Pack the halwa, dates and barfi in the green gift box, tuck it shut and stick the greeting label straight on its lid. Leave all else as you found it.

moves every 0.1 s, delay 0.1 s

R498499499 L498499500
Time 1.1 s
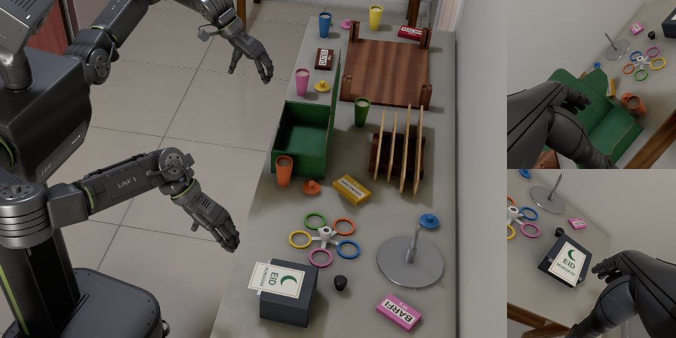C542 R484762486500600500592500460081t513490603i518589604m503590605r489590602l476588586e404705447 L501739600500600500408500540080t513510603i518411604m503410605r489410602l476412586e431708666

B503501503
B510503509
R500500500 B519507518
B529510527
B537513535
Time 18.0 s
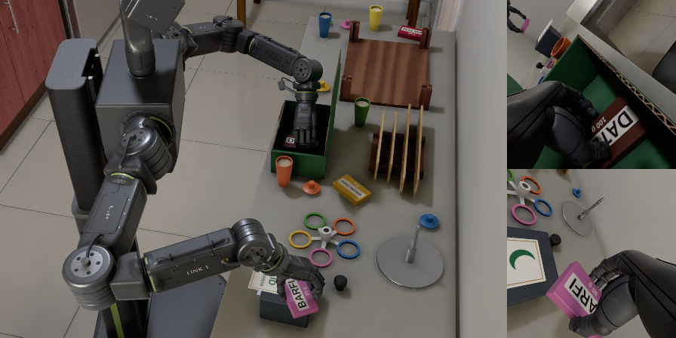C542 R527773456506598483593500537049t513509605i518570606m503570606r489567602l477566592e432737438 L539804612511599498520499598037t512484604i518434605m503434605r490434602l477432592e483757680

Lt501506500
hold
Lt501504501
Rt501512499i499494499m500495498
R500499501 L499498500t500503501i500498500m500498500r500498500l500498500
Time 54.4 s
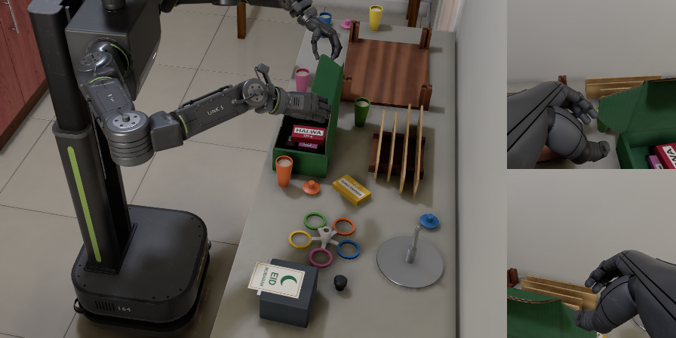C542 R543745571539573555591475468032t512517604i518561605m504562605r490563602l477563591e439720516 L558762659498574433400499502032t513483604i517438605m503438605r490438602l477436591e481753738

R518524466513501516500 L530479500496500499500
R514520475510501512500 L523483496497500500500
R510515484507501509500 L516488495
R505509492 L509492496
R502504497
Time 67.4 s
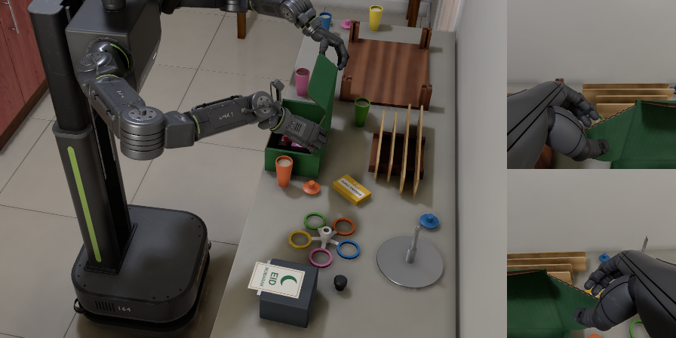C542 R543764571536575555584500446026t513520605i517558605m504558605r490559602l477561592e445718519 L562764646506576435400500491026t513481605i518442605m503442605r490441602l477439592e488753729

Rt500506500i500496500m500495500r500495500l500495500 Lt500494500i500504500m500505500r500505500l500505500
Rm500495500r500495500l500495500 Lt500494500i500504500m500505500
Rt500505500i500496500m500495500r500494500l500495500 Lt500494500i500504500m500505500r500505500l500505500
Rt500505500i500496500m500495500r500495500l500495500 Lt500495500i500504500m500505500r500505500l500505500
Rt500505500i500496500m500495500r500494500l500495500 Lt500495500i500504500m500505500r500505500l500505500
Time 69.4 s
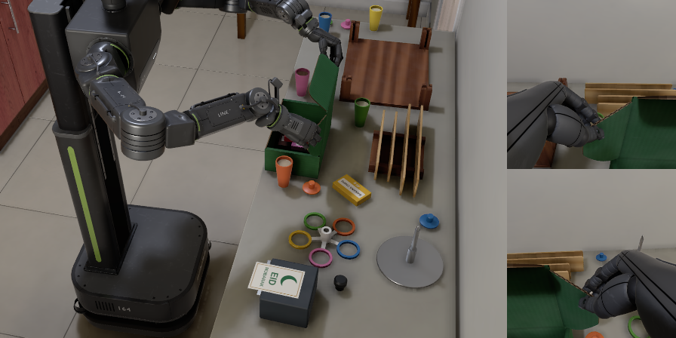C542 R542764573539576552581498442000t513534605i518545605m503544605r490542603l477541592e445719519 L560764646511576436401502486000t513466605i518454605m503456605r489457603l477459592e488754729

R488499517495514497500 L481499491503486495500e503506491
R489498519494515497500t500515494i499491496 L481499489503485494500e505506487
R491498520493514496500 L482499487504485494500i499510496e508502485
R493498520493513496500 L484499486504487493500t499484494i499509497e511495484
R495498517494510496500 L487499487504490494500e512487487
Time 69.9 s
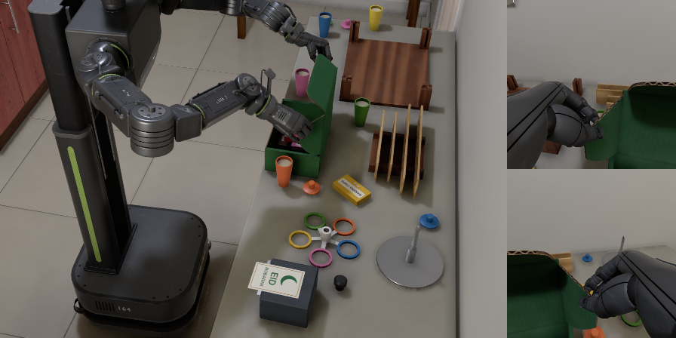C542 R537764578550578538568491427000t514534604i518547606m503543605r490540602l477541592e451719522 L554764644528578443406509467000t514465605i518452606m503456605r490461602l477459592e489755727

R496498514496507497500i499490496m501497499 L490499490503493496500e511482492
Le508485494
R498498506499502499500 L496499496501498499500t497486494m500502499
Rt497514494m500499499
hold
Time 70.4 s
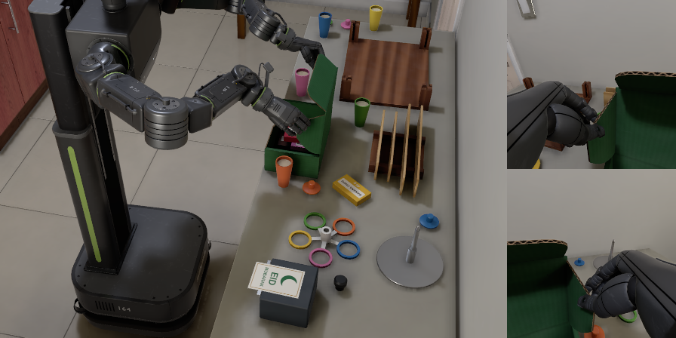C542 R536764582557578528560484421000t515534604i518549606m504542605r490540602l477541592e457718527 L551764641538578450411516457000t515464605i518450606m503457605r490462601l477459592e492750724

R499499502
hold
Rt497510496i500491497m500499500 Lt496490496i500509497
R499499502t499503499i500497499 L497500498500502500500t499497499i500503499m500501500e501496500
R498499502t500499500i500501500m500501500r500501500l500501500 L496500498t500501500i500499500m500499500r500499500l500499500e501494502
R497499503500498500500t500499500i500501500m500502500r500502500l500502500 L495500499499502500500t500501500i500499500m500498500r500498500l500498500e500493504
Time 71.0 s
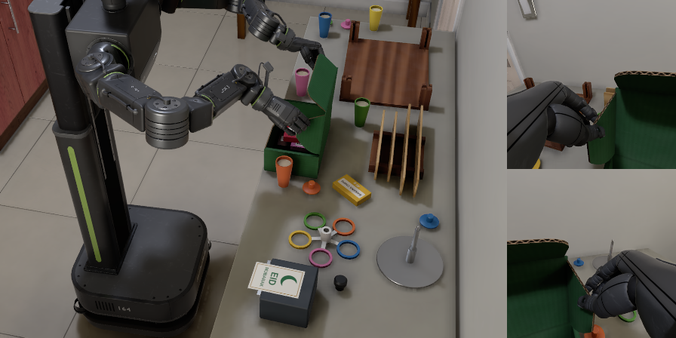C542 R536764582557578527559484421000t515534605i517550606m503542605r490540602l477541592e457718527 L551764640538578450411516457000t515465605i517449606m503457605r490462601l477459592e492750724

R496500503501497500500t500498500i500502500m500502500r500503500l500503500 L495500499499502501500t499502500i500499500m500498500r500497500l500497500e500492505
R496500504t500498500i500502500m500503500r500503500l500503500 L495500499499503501500t499502500i500499500m500497500r500497500l500497500e500491505
R496500504501497500500t499494500i500504499m500507500r500507500l500507500 L495500499499503501500t499507500i500497499m500495500r500493500l500495500e500491505
R496500504502497500500t498492500i500506499m500509500r500508500l500514500 L494500499498503501500t499510499i500494498m500491500r500488501l500489500e500490504
R496500504503497500500t498498500i501500499m500504500l500506500 L494500498498503501500t499502499i500501498m500498500r500494501l500495500e500492503
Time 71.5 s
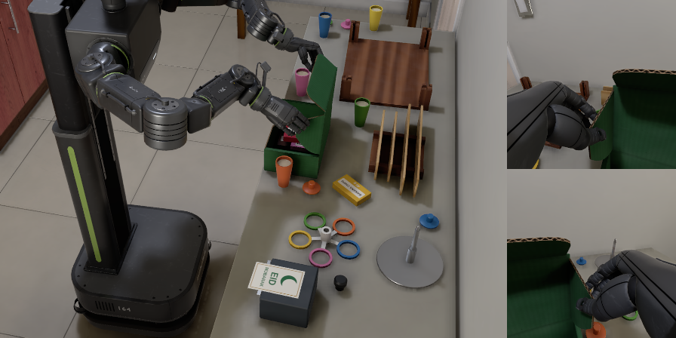C542 R535764583556577530561485423010t515529605i517556606m503548605r490546602l477547592e457718526 L549764640536577448410515460009t514470605i517444606m503452605r490455601l477453592e492747726

R496500506504496499500t498495500i501503499m500506500r500508501l500507500 L493500496496504501500t499504499i500499498m500495500r500492501l500492500e498497505
R496499509506495499500l500504500 L492499493494505502500t499504500i501499499m500496500r500494500l500494500e498500503
R497499512508494498500t499491500i500507499m500509501r500510500l500509500 L491500491492506502500t499510500i501493499m500490500r500490500l500489500e497503504
R498499514508493498500t500491500i500508499m500509500r500510500l500510500 L491499489492507503500t499511500i501491499m500490500r500490500l500490500
R499500515507494499500i501507499m500507500 L492499487493506502500
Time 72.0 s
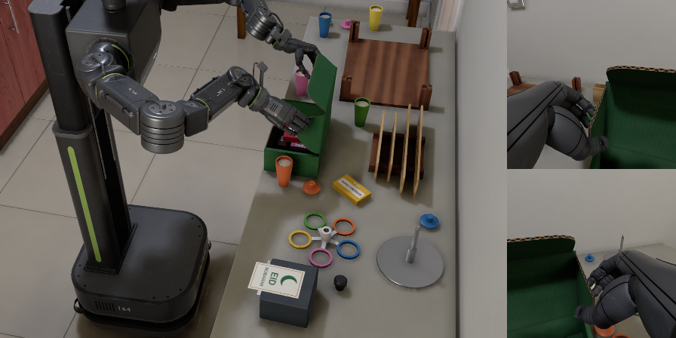C542 R534764586555574539566490425028t513521605i517565605m503558605r490559602l477560592e455719525 L546764637531574441407510464028t513479604i517435604m503442605r490442602l477440592e492745728

R501500515506495499500t500496500i501503500 L494499486495505502500t500504500i501497500
R502500514504496500500 L495500487496504501500
R502500511503497500500i501497501 L496500489497504501500i501503501
R501500508i501495501 Li501505501
Ri501494501 Li501507501
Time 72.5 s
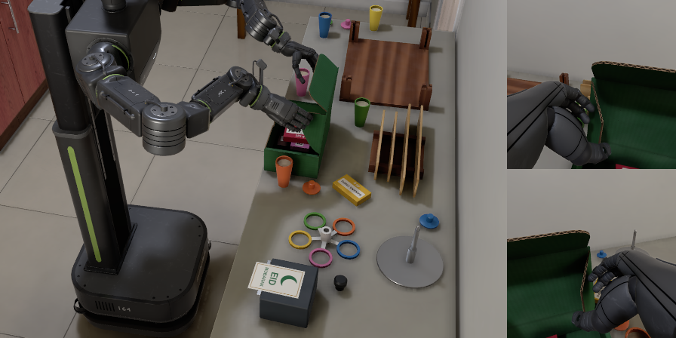C542 R535764592553571547570495429040t513515605i518572605m503563605r490564602l477565592e456721525 L544764632525571434405506470040t513485604i517428605m503437605r490436602l477435592e492747727

R499499502500499500500i501494500 Li501507500
Ri501494500 Li501506500
hold
Ri500496500 Li500504500
R499500501
R499500500t500497500i500501500m500503500r500503500l500503500 Lt500504500i500498500m501496500r500496500l500496500
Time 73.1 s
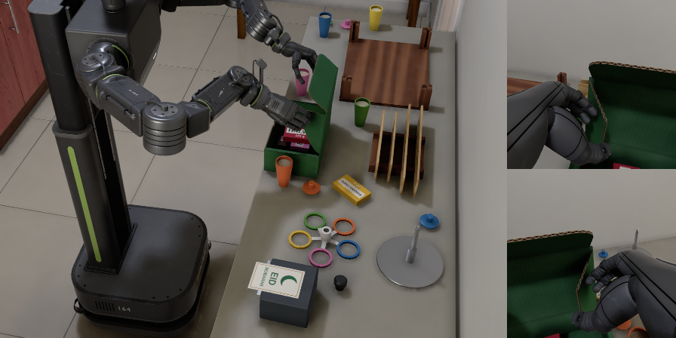C542 R535764592552571547571495430036t513515605i518565605m503563605r490564602l477565592e456721525 L544764632525571434405505470036t513485604i518435605m503437605r490436602l477435592e492747727

R498500497500498500500t500496500i500504500m500504500r500504500l500504500e496498497 L500499503500501500500i500496500l500495500
R497499492501496500500i500504500e489497492 L501499508500503501500i500495500
R494498484502493501500i500504500 L502498517500506502500i500496501
R492498477502490503500t500497500i500504500m500502500r500502500l500502500 L503498525500509503500t500503500i500495500m500497500r500497500l500498500
R491496473501487504500t500496500i500506500m500504500r500504500l500503500 L505497529501512503500t500504500i500494500m500496500r500496500l500497500
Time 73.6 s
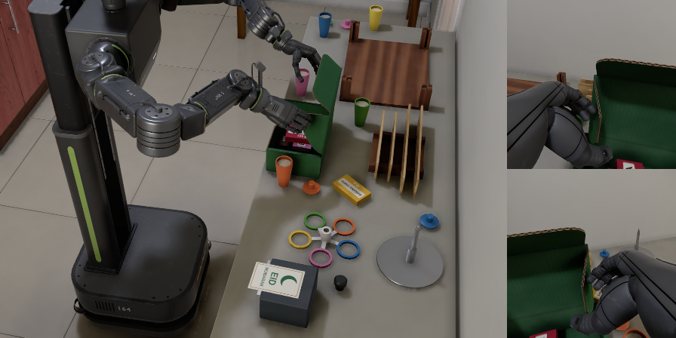C542 R534764589549571551574496433045t513511605i518570605m503567605r490568602l477569592e453720523 L545764635521571433403504474045t513489604i518430606m504433605r490432602l477430592e491746729

R493496471499485504500i500505500l500503500 L507495529502514503500i500495500
R497494473496483504500l500502500 L510494525505517502500
R502493476494482505500i500499500 L513493521508518502500i500501500
R506492480492481505500i500497500e491481499 L515492517510519501500i500504500
R508492481491480505500i500496500e498480503 L516492513511520500500i500505500
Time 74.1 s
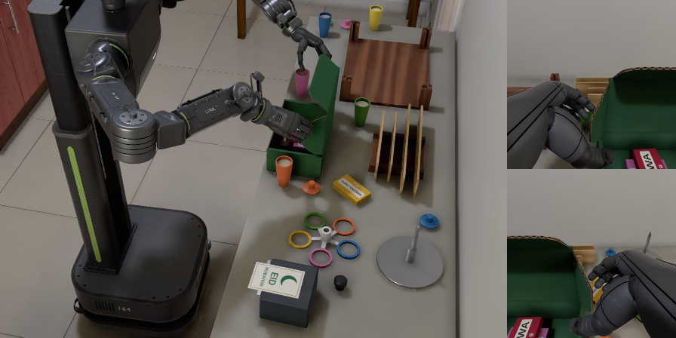C542 R532763579533576557587500451052t513508605i518574605m503571605r490572602l477573592e441719517 L548763645504576435400501495053t512493604i518425605m504429605r490429602l477427592e485741738

R511492483490479504500 L518493511510521499500i500503500
R514493483491479502500i500499500 L520493507509521498500
R520495486493478500500 L523495503506522497500e514493482
R525498490495478498500 L525498497504522496500
R527500497496479497500 L524501490502521495500
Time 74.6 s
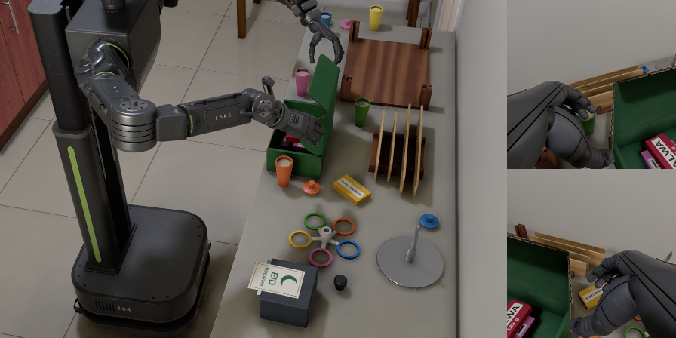C542 R537761572513583554598499478051t513508605i518571605m503571605r490572602l477573592e442713518 L556761649487583446403501524051t512493604i518429605m504429605r490429602l477427592e488736735

R526502505498481496500 L521503484500519496500
R521503509499486497500 L515504483500514497500
R514503510499490497500 L509503485500510497500
R507502507
R502500505500497499500 L500500495
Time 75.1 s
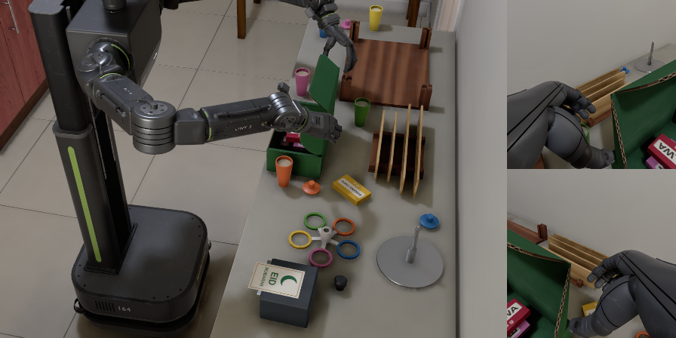C542 R546762574504584554600496499051t513508605i518571605m503571605r490572602l477573592e451717522 L563762643480584450411505545051t512493604i518429605m504429605r490429602l477427592e494738725

R500499502
hold
hold
hold
R500499502 L499499499500501500500
R500499504499499499500 L499499496
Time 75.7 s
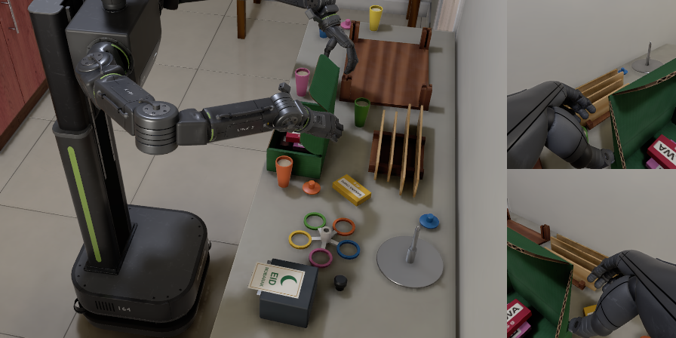C542 R547762574504584554600495501051t513508605i518571605m503571605r490572602l477573592e452718523 L563762642480585451411505546051t512493604i518429605m504429605r490429602l477427592e495738724

R502499508 L498499492500502500500
R502499512499498499500 L497499488500503499500
R502499516499498499500 L496498485500503499500
R502499518e509495508 L494498483499503499500
R501498519e508492508 L492498483
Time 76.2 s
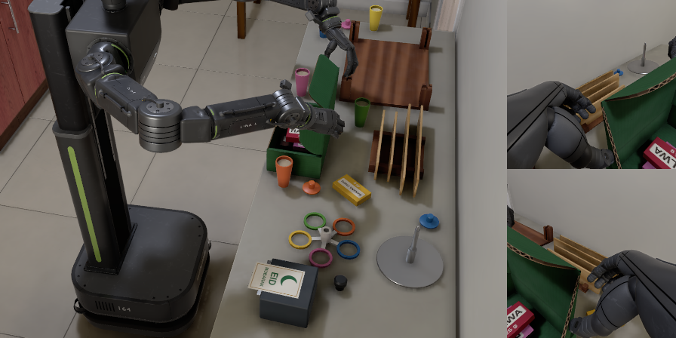C542 R548762578503585553600494503051t512508605i518571605m503571605r490572602l477573592e454718524 L563762638478585451413506549051t512493604i518429605m504429605r490429602l477427592e496738721

R500498518 L491499484
R499498515500500499500 L493499488
R499499511 L494499491t502499501
R497500508t502500500 L494500495500500499500
R494502506499500499500 L493502498501500498500
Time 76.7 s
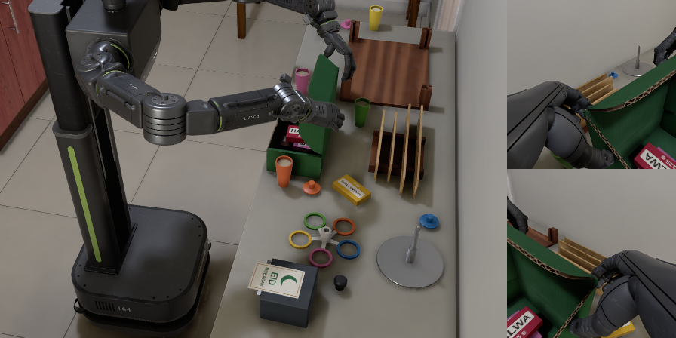C542 R548762584504585553600493504051t511507605i518571605m503571605r490572602l477573592e456715527 L560762633478584451414506550051t512493605i518429605m504429605r490429602l477427592e497738719

R489505505498500498500 L489505501501500496500t502499500
R485507505496500496500t503501500 L485507502502499495500
R482510506495500495500 L481510504502499494500e493500516
R480511507495500495500t501503500i500498500m500498500r500498500l500498500 L478511504502499493500t501498500i500502500m500502501r500502500l500502500
R478512507495501495500t500504500m500499500 L477512505502500493500t500498500i500501500m500501500
